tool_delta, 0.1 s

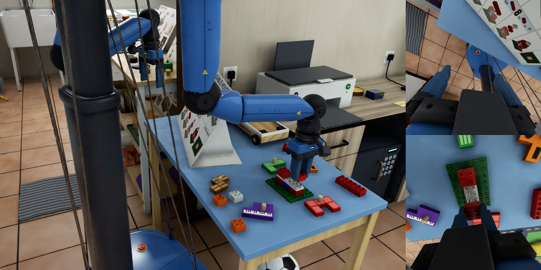R 317 555 847, 0 100 1, 89 0 45, 30. L -183 384 1204, 0 100 0, 67 0 -74, 94. Base. Camera 631, 1 45 89, 100 -3 0

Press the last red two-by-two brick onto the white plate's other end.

R500500508500500500470 L500500500 B500500500
